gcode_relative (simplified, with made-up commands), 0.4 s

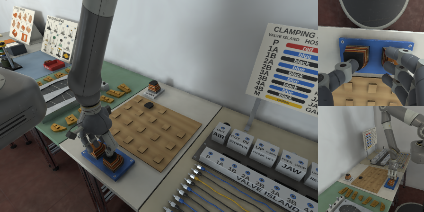R 300 -50 895, 0 -2 -100, 18 98 -2, 48, tips 0 -37 175, 30 35 178, 0 35 178, -30 35 178. Base. Camera -42 -445 1451, 72 35 -60, 44 -90 1

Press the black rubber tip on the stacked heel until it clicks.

G91 G1 X-6.2 Y-29.8 Z6.4 A0.0 B0.0 C0.0 S48.6
M100 (thumb) 0.0 -1.4 1.1
